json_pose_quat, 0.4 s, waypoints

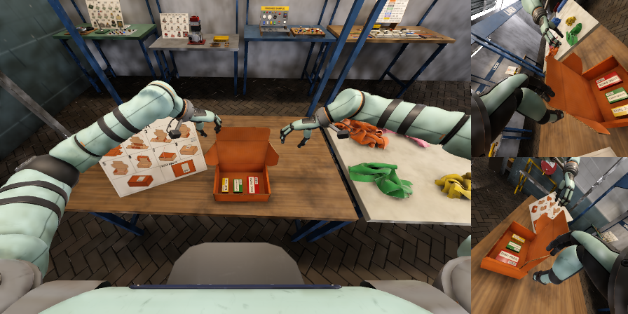R 476 -205 1079, -7 15 -99, 30 95 12, 48, tips 13 9 104, 18 70 105, 3 69 105. L 495 87 1114, 17 -6 -98, -40 91 -13, 30, tips 13 -18 105, 19 -61 105, 4 -60 105. Base. Head 0 50. Camera 82 -1 1497, 62 0 -79, 0 -100 0
{"right": {"position": [0.476, -0.205, 1.079], "rotation": [0.045, -0.149, -0.985, -0.069], "gripper": 0.048, "thumb": [0.013, 0.009, 0.104], "index": [0.018, 0.070, 0.105], "middle": [0.003, 0.069, 0.105]}, "left": {"position": [0.495, 0.087, 1.114], "rotation": [0.079, -0.210, 0.973, -0.049], "gripper": 0.030, "thumb": [0.013, -0.018, 0.105], "index": [0.019, -0.061, 0.105], "middle": [0.004, -0.060, 0.105]}, "base": [0.000, 0.000, 0.000], "head": [-0.001, 0.881]}

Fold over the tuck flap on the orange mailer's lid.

{"right": {"position": [0.475, -0.217, 1.080], "rotation": [0.076, -0.170, -0.979, -0.083], "gripper": 0.049, "thumb": [0.013, 0.008, 0.104], "middle": [0.003, 0.070, 0.105]}, "left": {"position": [0.503, 0.082, 1.141], "rotation": [0.060, -0.340, 0.934, -0.097], "gripper": 0.031, "thumb": [0.014, -0.018, 0.105], "index": [0.018, -0.061, 0.105], "middle": [0.004, -0.061, 0.105]}}
